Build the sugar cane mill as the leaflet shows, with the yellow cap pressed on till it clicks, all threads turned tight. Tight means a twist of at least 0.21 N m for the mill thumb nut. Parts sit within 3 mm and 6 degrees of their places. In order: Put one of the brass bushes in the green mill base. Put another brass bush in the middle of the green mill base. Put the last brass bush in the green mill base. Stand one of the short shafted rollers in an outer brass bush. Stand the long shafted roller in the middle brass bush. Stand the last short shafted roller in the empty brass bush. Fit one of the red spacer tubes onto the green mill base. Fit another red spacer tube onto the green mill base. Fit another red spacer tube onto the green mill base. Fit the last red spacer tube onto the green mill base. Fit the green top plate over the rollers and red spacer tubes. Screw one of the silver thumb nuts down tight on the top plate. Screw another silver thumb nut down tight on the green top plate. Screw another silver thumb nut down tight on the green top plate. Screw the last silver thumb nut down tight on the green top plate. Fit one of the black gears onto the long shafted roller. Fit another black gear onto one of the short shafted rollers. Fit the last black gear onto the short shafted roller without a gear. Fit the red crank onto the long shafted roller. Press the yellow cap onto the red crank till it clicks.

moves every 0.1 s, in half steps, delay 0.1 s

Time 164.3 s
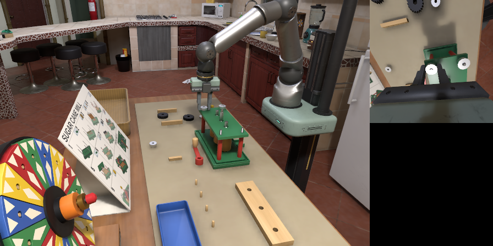C527 R521613507500600500600500492029e599518536

R502500498500608500500
R500500498500596500500
R500500498500578500500
R500500498500544500500
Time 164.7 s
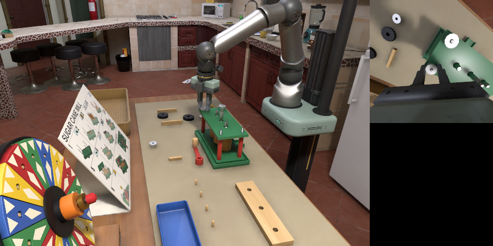C527 R521613507500600500561500421029e601520531

R500500498500514500500
hold
hold
R500500498500498500510
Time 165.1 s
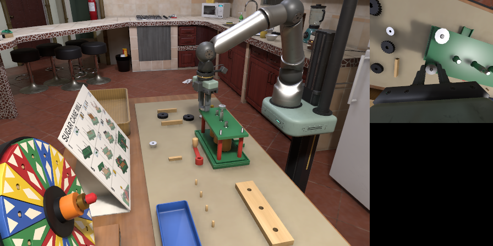C527 R521613507500600500556500417029e602520530

R500500498500498500508
hold
R500500502500500500500
R500500502500486500500
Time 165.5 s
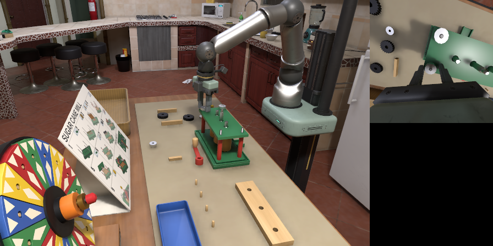C527 R521613507500600500556500417039e602520530

R500500502500458500500
R500500500500430500500
R500500500500408500500
R498500500500394500500
